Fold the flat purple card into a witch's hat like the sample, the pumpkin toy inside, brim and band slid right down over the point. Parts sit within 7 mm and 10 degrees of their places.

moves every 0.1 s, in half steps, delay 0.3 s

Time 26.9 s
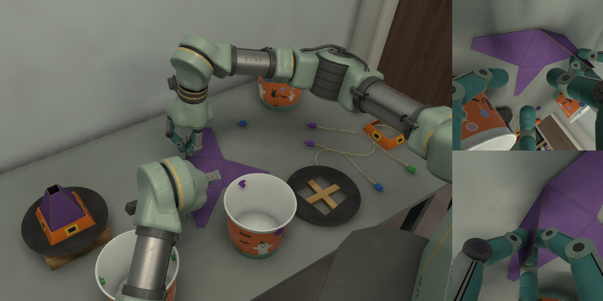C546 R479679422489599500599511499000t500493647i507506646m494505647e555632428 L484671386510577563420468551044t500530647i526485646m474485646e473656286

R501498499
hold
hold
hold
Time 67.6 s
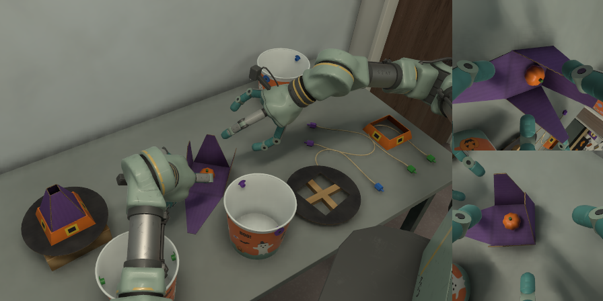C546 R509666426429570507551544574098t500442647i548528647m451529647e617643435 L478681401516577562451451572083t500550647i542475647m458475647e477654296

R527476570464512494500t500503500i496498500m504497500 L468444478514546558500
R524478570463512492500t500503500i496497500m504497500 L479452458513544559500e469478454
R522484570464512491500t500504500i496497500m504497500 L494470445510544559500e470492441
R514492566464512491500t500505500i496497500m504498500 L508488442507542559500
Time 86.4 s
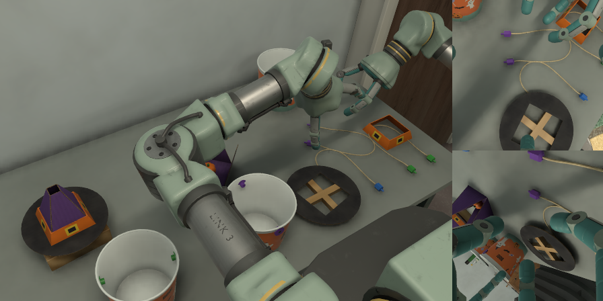C546 R571674453435570469569535436060t500463647i535516647m466519647e653649417 L552655427530582549590459514142t500582647i571459647m429459647e480621356

R380522452495494514500i499501500 L514560433451446508500
R379522454495496514500m501500500 L511566439454446511500
R379522454493496513500 L510572446455446515500
R379522454493496513500t500501500i499501500 L510576454459448517500
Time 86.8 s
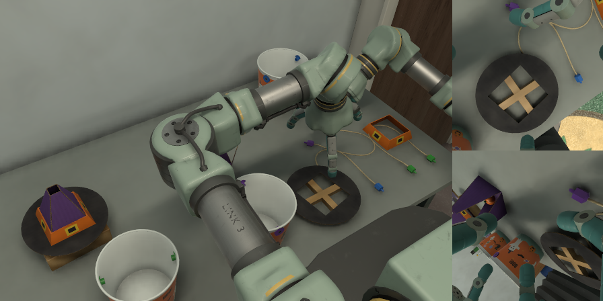C546 R551678446432563464568538438068t500458646i537519647m463520647e640657418 L554665415517594529581470550142t500582646i571459647m429459647e485619359

R380522452493494513500 L508576463465454516500
R388524455495496511500 L505566474476470511500
R403526457496496510500 L502552486489484506500e518540504
R427526467 L500532492
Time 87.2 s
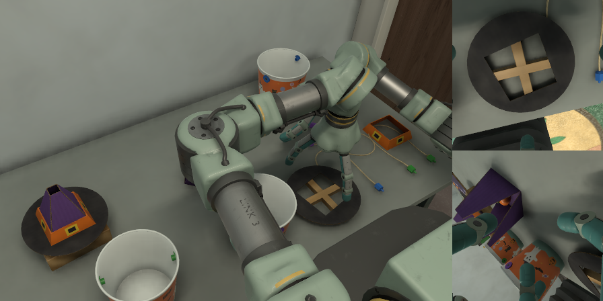C546 R531682439428557460567541438067t500458646i536521647m464521647e626663416 L556678406504600507563492577142t500582646i571459647m429459647e493621363

R453526474
R476516485 L500502497
hold
R498500496
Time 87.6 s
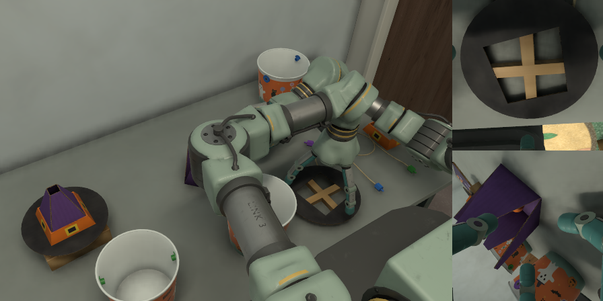C546 R515686433426552456566543439067t500459646i536521647m464521647e613667414 L556686404500600500555500584142t500582646i571459647m429459647e498627365

hold
hold
hold
Lt500502500i502499499m499499499
Lt500509496i508496496m492496496
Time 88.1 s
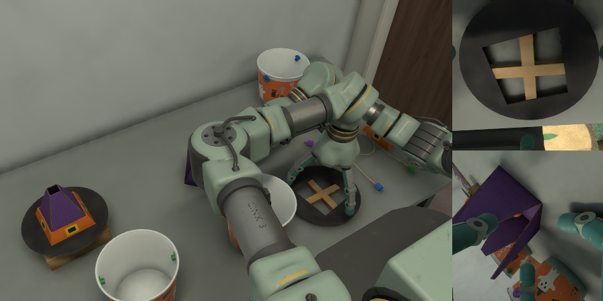C546 R513688431426552456566543438067t500459646i536521647m464521647e611668413 L556687404500600500555500584142t500582646i571459647m429459647e498627365

Lt500518489i517491489m483491489
Lt500524483i521488485m479488485
Lt500518485i517490486m483490486
hold
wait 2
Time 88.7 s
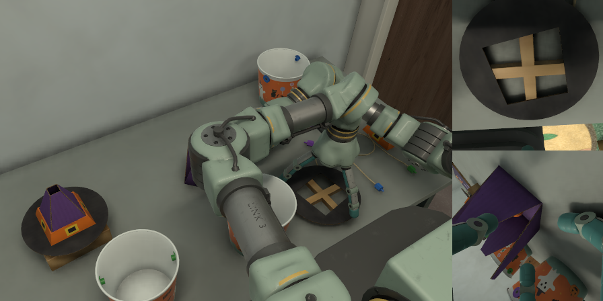C546 R513688431426552457566543438067t500459646i536521647m464521647e611668413 L556686404500600500555500584142t500600636i586451637m414451638e498627365

hold
L500512497t500495504i495503503m505503503
L500528500
L500544500t500495504i495502503m505503503
